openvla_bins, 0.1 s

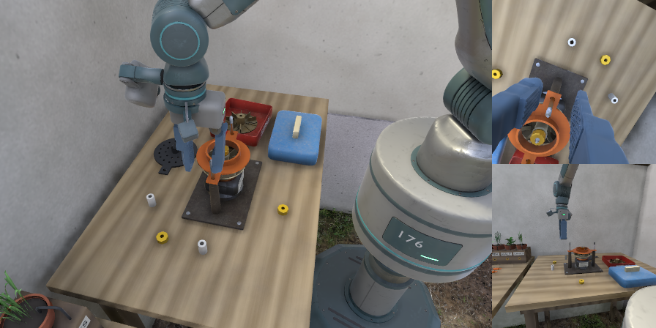R -100 -4 607, -5 71 70, -99 -13 6, 37. Base. Camera 620, 0 -72 -69

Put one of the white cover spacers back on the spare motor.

127 149 131 128 128 125 106 128 128 128
